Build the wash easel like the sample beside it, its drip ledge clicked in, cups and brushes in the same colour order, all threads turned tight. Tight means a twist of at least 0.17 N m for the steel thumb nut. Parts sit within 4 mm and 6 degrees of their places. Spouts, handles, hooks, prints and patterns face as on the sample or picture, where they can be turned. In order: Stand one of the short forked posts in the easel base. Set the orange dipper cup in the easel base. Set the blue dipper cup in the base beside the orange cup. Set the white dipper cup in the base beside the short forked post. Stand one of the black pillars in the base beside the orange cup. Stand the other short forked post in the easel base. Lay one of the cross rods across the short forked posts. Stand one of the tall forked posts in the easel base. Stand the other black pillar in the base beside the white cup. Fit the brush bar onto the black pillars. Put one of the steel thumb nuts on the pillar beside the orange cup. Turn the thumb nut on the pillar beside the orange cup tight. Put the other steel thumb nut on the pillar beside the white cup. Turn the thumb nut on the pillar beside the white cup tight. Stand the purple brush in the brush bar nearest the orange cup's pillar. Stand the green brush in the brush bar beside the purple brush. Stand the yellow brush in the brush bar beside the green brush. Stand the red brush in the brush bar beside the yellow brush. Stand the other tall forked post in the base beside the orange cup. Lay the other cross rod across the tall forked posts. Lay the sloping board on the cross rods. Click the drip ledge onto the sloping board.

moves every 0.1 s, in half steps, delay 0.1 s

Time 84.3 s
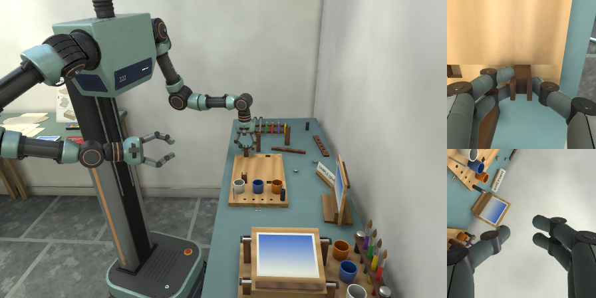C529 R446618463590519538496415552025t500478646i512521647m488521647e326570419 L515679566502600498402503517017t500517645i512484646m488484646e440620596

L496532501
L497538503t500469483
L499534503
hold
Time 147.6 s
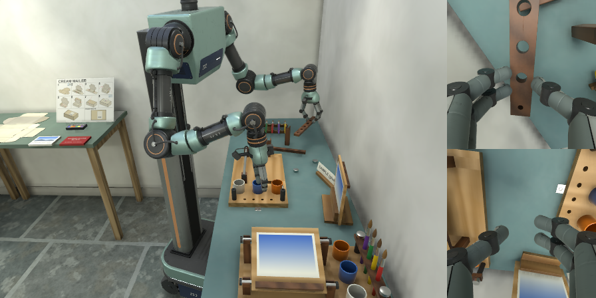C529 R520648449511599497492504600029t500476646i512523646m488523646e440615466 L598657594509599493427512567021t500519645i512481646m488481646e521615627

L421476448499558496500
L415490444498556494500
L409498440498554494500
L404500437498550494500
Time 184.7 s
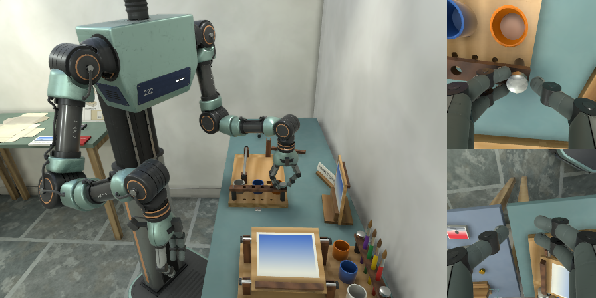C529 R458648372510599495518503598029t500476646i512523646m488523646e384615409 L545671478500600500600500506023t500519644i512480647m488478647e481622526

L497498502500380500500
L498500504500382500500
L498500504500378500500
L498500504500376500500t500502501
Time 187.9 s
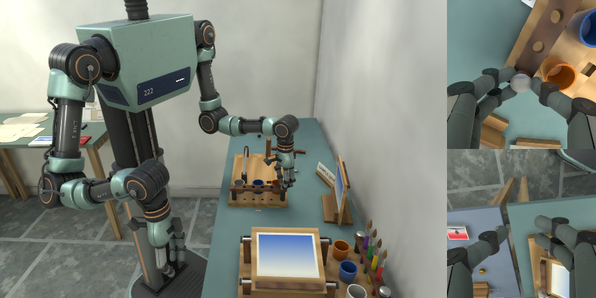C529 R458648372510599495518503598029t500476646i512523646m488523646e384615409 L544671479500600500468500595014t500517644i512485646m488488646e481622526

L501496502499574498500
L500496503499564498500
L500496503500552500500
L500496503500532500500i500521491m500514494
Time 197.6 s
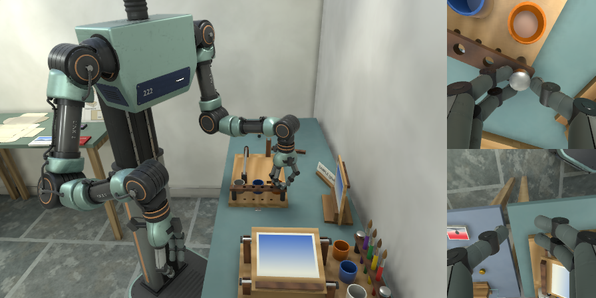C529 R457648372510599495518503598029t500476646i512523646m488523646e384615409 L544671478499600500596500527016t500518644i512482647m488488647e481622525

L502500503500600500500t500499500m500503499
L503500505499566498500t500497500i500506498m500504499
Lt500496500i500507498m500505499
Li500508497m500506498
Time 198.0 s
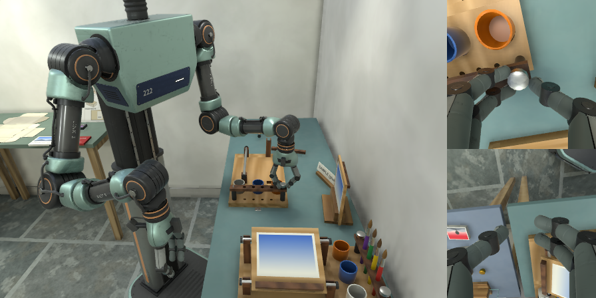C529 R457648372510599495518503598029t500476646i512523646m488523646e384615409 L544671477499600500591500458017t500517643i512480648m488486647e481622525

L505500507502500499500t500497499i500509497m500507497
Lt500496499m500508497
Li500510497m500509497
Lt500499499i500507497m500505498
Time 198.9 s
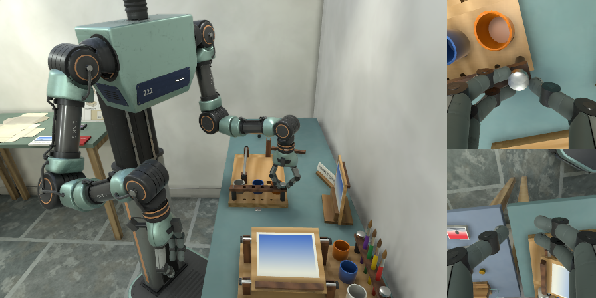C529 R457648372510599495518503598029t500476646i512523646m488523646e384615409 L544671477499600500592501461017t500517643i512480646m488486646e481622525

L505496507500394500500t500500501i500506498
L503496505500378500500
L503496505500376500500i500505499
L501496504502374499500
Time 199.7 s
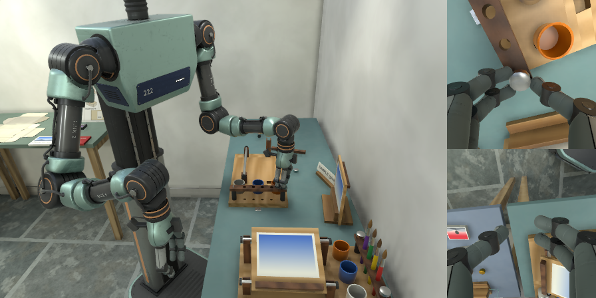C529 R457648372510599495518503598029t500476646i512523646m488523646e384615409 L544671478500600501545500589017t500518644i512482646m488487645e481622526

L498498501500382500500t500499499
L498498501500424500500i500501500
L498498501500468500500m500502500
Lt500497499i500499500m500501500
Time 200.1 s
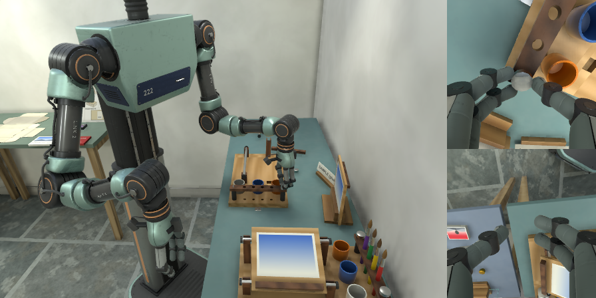C529 R458648372510599495518503598029t500476645i512523646m488523646e384615409 L544671478500600500470500595017t500520644i512483646m488488645e481622526

Lt500496499i500498500
Lt500497500i500504499m500503499
Lt500486495i500514495m500512495
Lt500474488i500523490m500521490
Lt500471484i500524488m500523488
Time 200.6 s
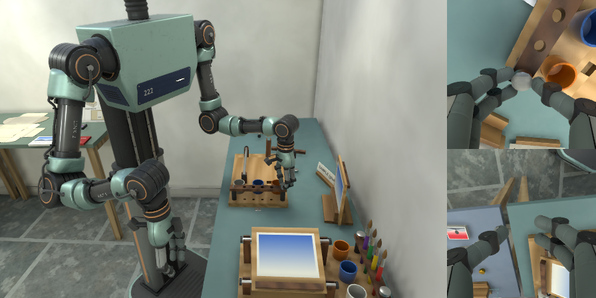C529 R458648372510599495518503598029t500476646i512523646m488523646e384615409 L544671479500600500467500594016t500519644i512484646m488489645e481622526

Lt500470484i500525488m500521489
Lm500520490
hold
hold
L499496498498530501500
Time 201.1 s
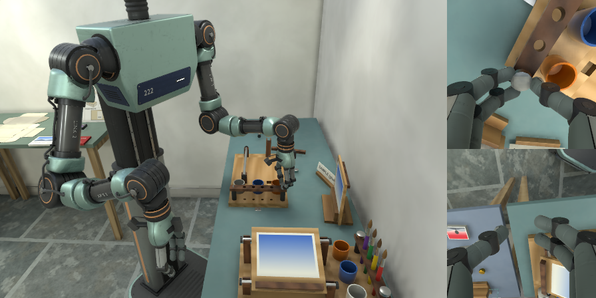C529 R458648372510599495518503598029t500476646i512523646m488523646e384615409 L544671479500600501467499594012t500517643i512485646m488492645e481622526

L500496500498558501500
L500496500500574500500
L500496500499574498500
L500496500499564498500
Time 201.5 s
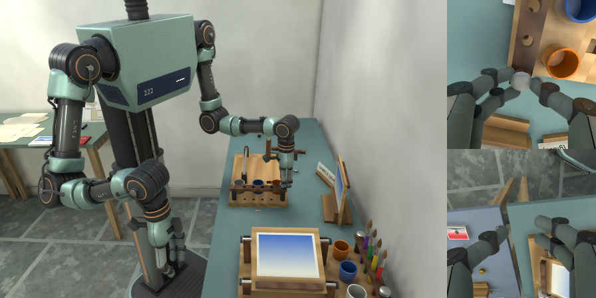C529 R458648372510599495518503598029t500476646i512523646m488523646e384615409 L544671478500600501506499600012t500517643i512484646m488492645e481622526

L501496502500552500500
L501496502500532500500
hold
Lt500473485i500527487
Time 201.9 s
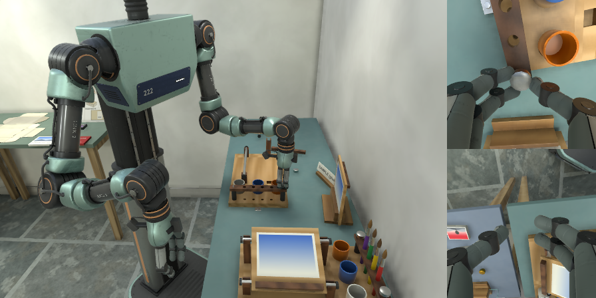C529 R457648372510599495518503598029t500476646i512523646m488523646e384615409 L545671478500600500535500594012t500517643i512484646m488492645e481622525

L500496503500500500500
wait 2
Lt500479490i500521491m500516493
Lt500492497i500507498m500506498
Lt500501500i500499500m500499500
Lt500502500i500498500m500498500
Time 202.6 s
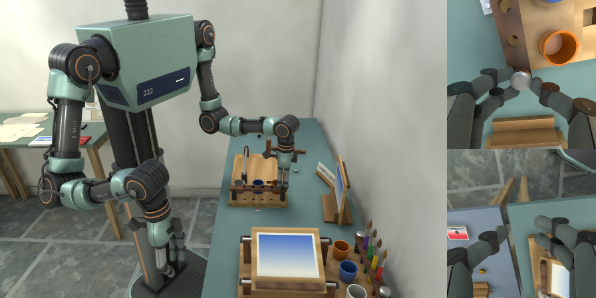C529 R457648372510599495518503598029t500476646i512523646m488523646e384615409 L544671478500600500536500593014t500517644i512483647m488490646e481622526

Lt500503499i500498499m500498499
Lt500502500i500498499
L500498503m500499499
Lt500499500
Lt500497500
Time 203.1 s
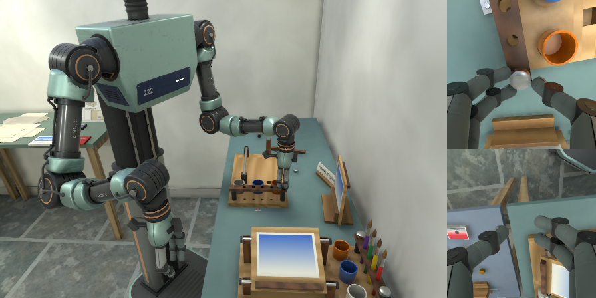C529 R458648372510599495518503598029t500476646i512523646m488523646e384615409 L545671478500600500536500593021t500521644i512479646m488487645e481622526

hold
L498496501
L498486501m500501500
L498474501
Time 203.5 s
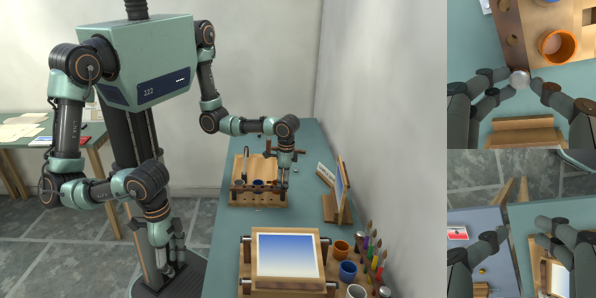C529 R458648372510599495518503598029t500476646i512523646m488523646e384615409 L545671478500600500536500593019t500518644i512479646m488486645e481622526

L500470503
L500472503t500501500i500499500m500494500
L500482503t500503501m500492501
Lt500504501
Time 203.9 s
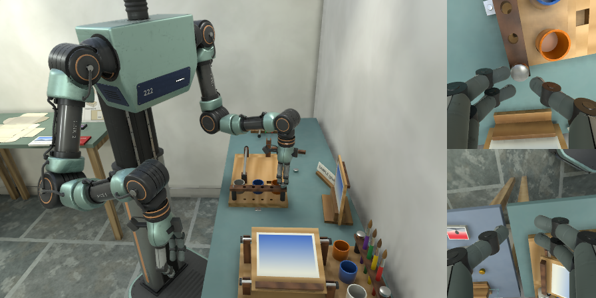C529 R457648372510599495518503598029t500476646i512523646m488523646e384615409 L545665479500600500536500593020t500519644i512479646m488485645e482622525

L498498501t500504501m500495501
Lt500502501
Lt500501501
Lt500501501
hold
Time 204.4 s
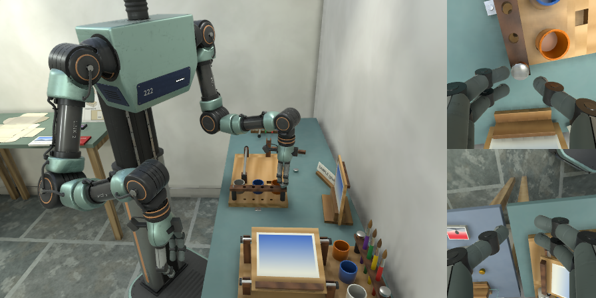C529 R458648372510599495518503598029t500476646i512523646m488523646e384615409 L545665478500600500536500593028t500523646i512478646m488478646e482622525

L500500503
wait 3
L498500504500458500500
L496502505500416500500
L495502506500394500500
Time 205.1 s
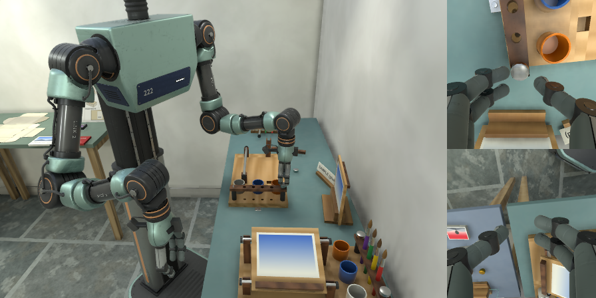C529 R458648372510599495518503598029t500476646i512523646m488523646e384615409 L545665479500600500527500596028t500523646i512478646m488478646e482622525

L493502505500392500500
L495502503500392500500
L494502502500394500500
L496502501500392500500
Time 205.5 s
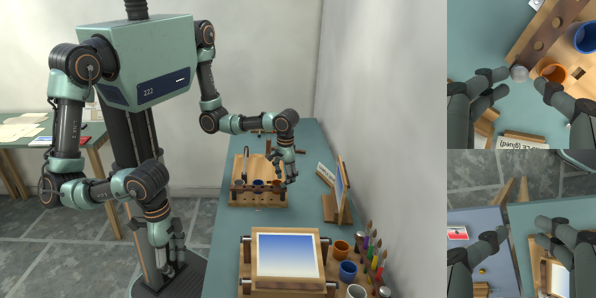C529 R457648372510599495518503598029t500476646i512523646m488523646e384615409 L544666479500600500454500589028t500523646i512478646m488478646e481622526

L494500499499390498500
L496500498500392500500
L496502498500392500500
L499502498500394500500
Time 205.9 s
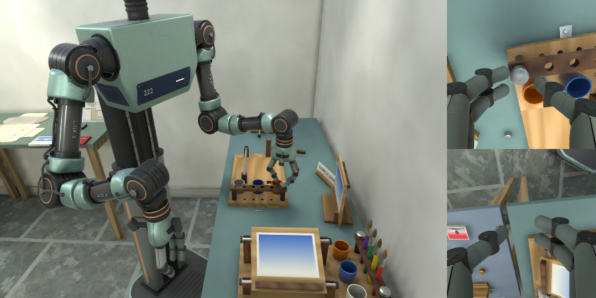C529 R457648372510599495518503598029t500476646i512523646m488523646e384615409 L543666479499600500403500524028t500523646i512478646m488478646e480622526

L499502498500392500500
L500502500500388500500
L500504500502388499500
L501506502502386499500
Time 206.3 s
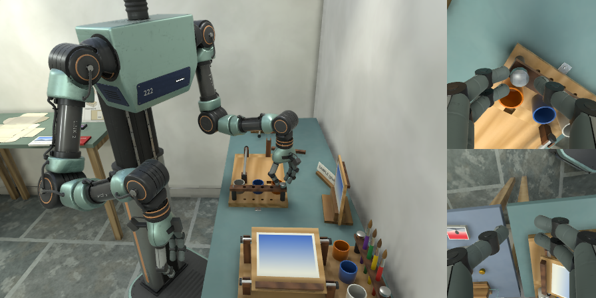C529 R458648372510599495518503598029t500476646i512523646m488523646e384615409 L543667478500600500414500450028t500523646i512478646m488478646e480622525

L501506502500388500500
L501506502500388500500
L501506502500388500500
L501506502500388500500
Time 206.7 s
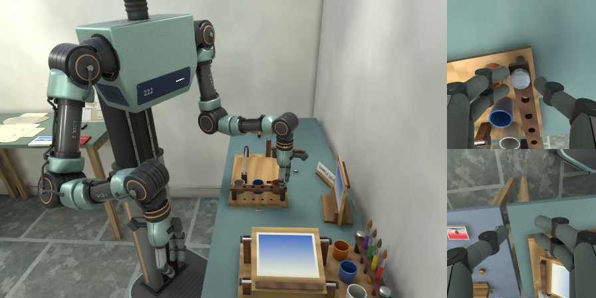C529 R458648372510599495518503598029t500476646i512523646m488523646e384615409 L543669478500600500475500403028t500523646i512478646m488478646e480622525

L500506503500386500500
L500506503500388500500
L500506503500392500500
L501504502500432500500
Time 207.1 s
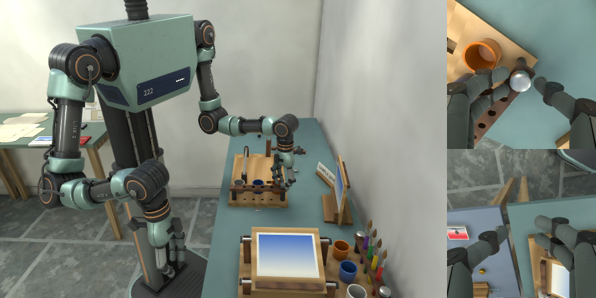C529 R458648372510599495518503598029t500476646i512523646m488523646e384615409 L544670478500600500544500410028t500523646i512478646m488478646e480622525

hold
hold
hold
Lt500495500i500503501m500503501
L498498501500506500500i500504501m500504501
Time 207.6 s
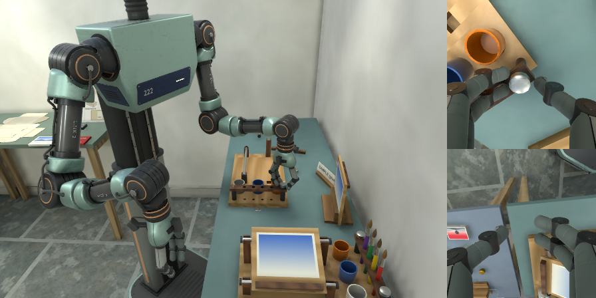C529 R458648372510599495518503598029t500476646i512523646m488523646e384615409 L544671478500600500568500427028t500523646i512478646m488478646e481622526

L498498501500520500500t500498500i500501500m500501500
L498498501499540498500t500492497i500506498m500507498
L497498502499570498500t500499500i500502500m500502500
L497498502500596500500t500499500i500501500m500501500
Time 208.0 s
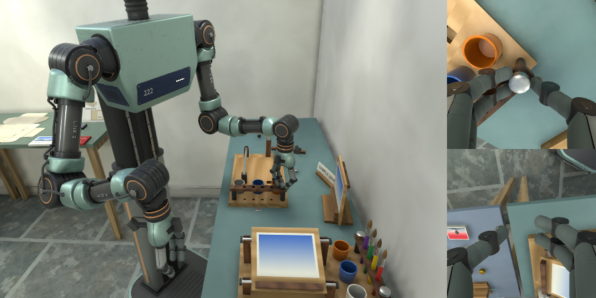C529 R458648372510599495518503598029t500476646i512523646m488523646e384615409 L544671478500600500553500415018t500518645i512482646m488482646e480622525

L497498502500610500500t500495499i500504499m500503499
L497498502500614500500t500490496i500507497m500506497
L497500502500612500500t500492497i500506498m500505498
L497498502500614500500t500494498i500504499m500504499
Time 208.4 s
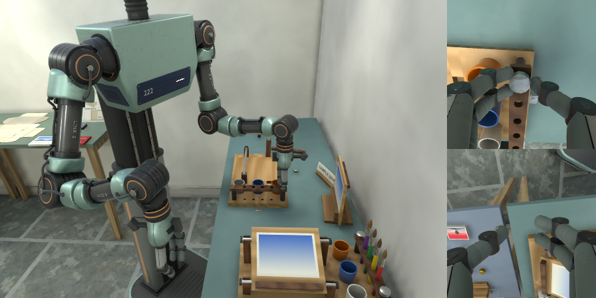C529 R458648372510599495518503598029t500476645i512523646m488523646e384615409 L543671478500600500489500401017t500517645i512483646m488483646e480622525

L498498504500616500500
L498498504499614498500
L498498504500614500500t500495499m500503499
L498498504500612500500t500496499i500503499
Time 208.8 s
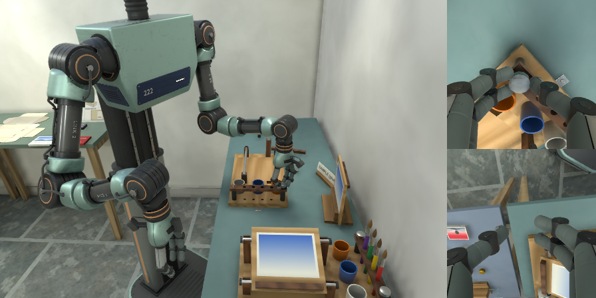C529 R457648372510599495518503598029t500476646i512523646m488523646e384615409 L543671478500600500416500446017t500517645i512483646m488483646e479622525

L500498503498612501500
L501498504498614501500t500498499i500502500m500502500
L501498504500616500500
L500498503500606500500i500501500m500501500
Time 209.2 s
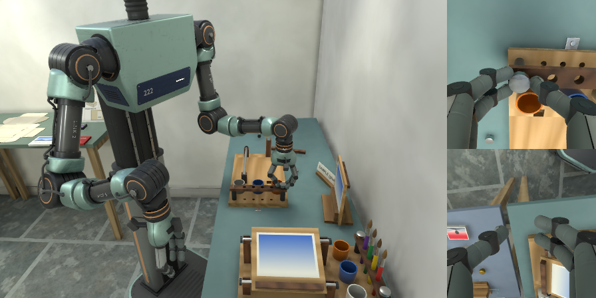C529 R457648372510599495518503598029t500476646i512523646m488523646e384615409 L543671479500600500403500523018t500518645i512482647m488483647e480622526

L500498503500570500500t500498500
Lt500499500
Lm500501500
hold
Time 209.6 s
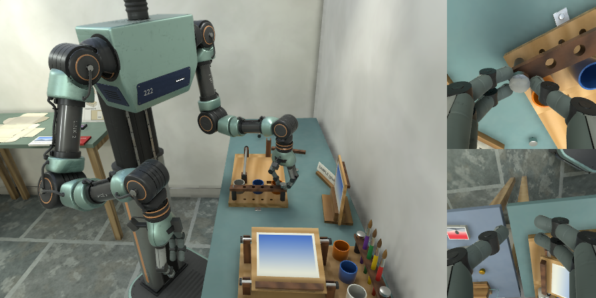C529 R458648372510599495518503598029t500476646i512523646m488523646e384615409 L543671479500600500419500559019t500518646i512482647m488482647e480622526

Li500501500m500501500
Lt500499500i500501500m500501500
L498498501500494500500t500501500i500499500m500499500
L498498501500480500500t500502500i500498500m500498500
L498500501500464500500t500504500i500496500m500496500
L498500501499452498500t500504500i500496500m500496500
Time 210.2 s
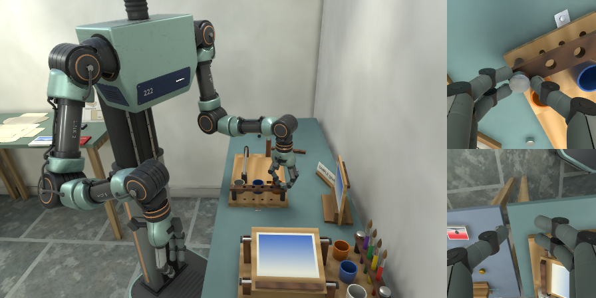C529 R458648372510599495518503598029t500476646i512523646m488523646e384615409 L543671479500600501418499557020t500519646i512481647m488482647e480622526

L498498501499448498500i500498500m500498500
L498498501500466500500
L500498503500486500500
hold
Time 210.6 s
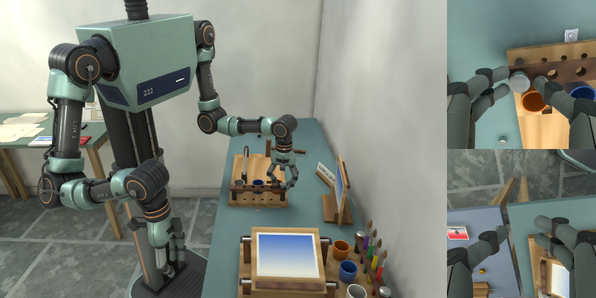C529 R457648372510599495518503598029t500476646i512523646m488523646e384615409 L543671479500600500403500526028t500523646i512478647m488478647e479622526

hold
Lt500495500i500505500m500505500
Lt500494500i500506500m500506500
Lt500494500i500506500m500506500
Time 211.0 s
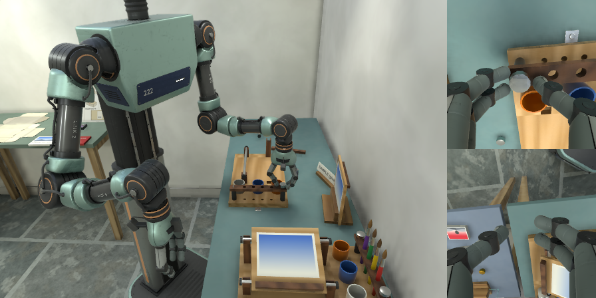C529 R458648372510599495518503598029t500476646i512523646m488523646e384615409 L543671479500600500403500525023t500521646i512480647m488481647e479622526

Lt500494499i500506499m500506499
Lt500493498i500506498m500506498
Lt500481491i500515494m500515494
Lt500470483i500524489m500523489
L498498501t500467480i500527487m500526487
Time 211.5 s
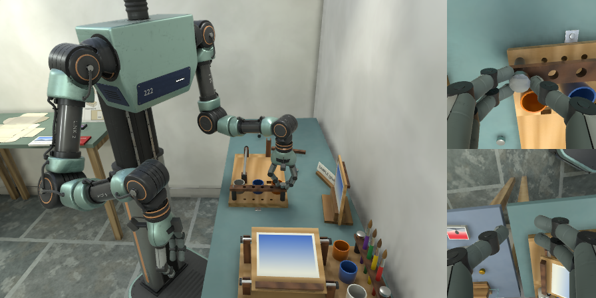C529 R458648372510599495518503598029t500476646i512523646m488523646e384615409 L543671479500600500403500525017t500517646i512483647m488484647e479622526

Li500527487
hold
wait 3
L498490501
hold
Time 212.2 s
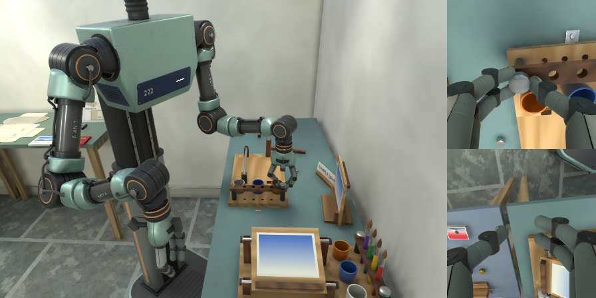C529 R458648372510599495518503598029t500476646i512523646m488523646e384615409 L543671479500600500403500525013t500515645i512485646m488487646e479622526

hold
hold
L498490501500528500500
L498490501500558500500
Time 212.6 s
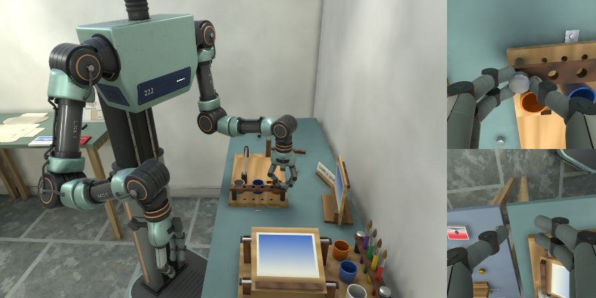C529 R458648372510599495518503598029t500476646i512523646m488523646e384615409 L543671479500600500403500525013t500515645i512485646m488487646e479622526

L500490503500574500500
L500490503500572500500
L500490503500564500500
L497490502500552500500
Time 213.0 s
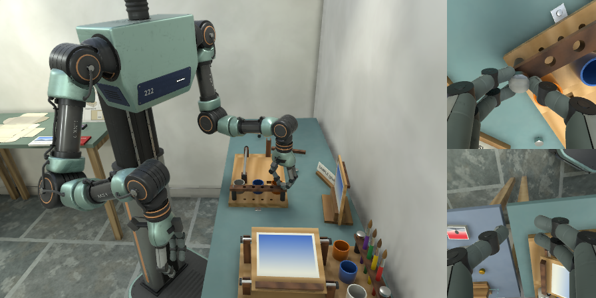C529 R458648372510599495518503598029t500476646i512523646m488523646e384615409 L543671479500600500428500569013t500515645i512485646m488487646e479622526

L497490502500532500500
hold
hold
hold
